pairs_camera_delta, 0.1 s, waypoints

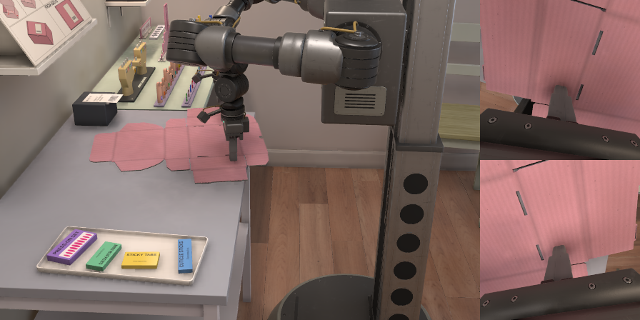R -51 -139 2055, 2 90 44, -11 -44 89, 0. L -19 -11 1794, 1 90 44, -11 -44 89, 0. Base. Camera 798, -2 -90 -44

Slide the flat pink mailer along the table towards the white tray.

R: position x=-2 y=+11 z=-13 rotation rx=-0.1 ry=-0.4 rz=-0.1 grip=+1 | L: position x=-4 y=+11 z=-13 rotation rx=-0.1 ry=+0.1 rz=-0.2 grip=+1 | base forward=+0 left=+0 turn_left=+0.0
